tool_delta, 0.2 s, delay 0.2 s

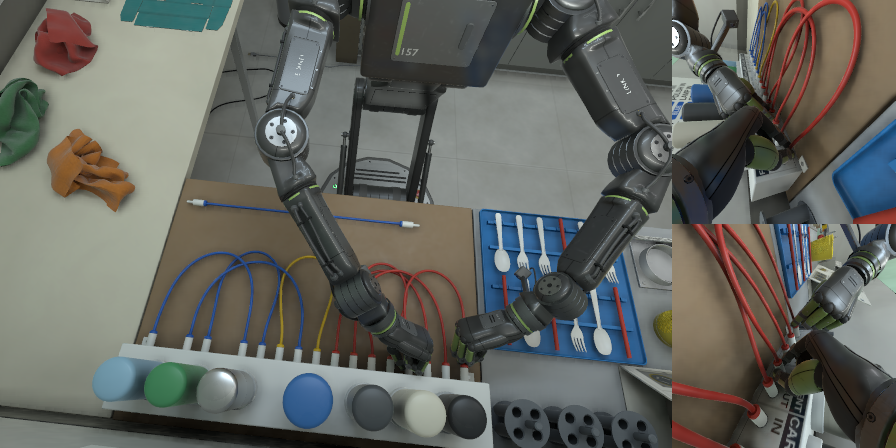R 162 770 30, 1 77 -63, 100 1 2, 0, tips 21 43 122, 17 66 128, 6 44 65, -10 41 57, -21 38 54. L 282 772 44, -10 78 -62, 99 0 -16, 0, tips 16 -38 125, 17 -53 126, 6 -44 70, -10 -40 62, -21 -39 56. Base. Camera 810, 3 92 40, 100 -3 0

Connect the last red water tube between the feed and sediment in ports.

R495498503501499501500t498520490i502473491r500500499l501500500 L488502507500498499500t505457476i508541474m500500495r500499495l500499496 B500500500
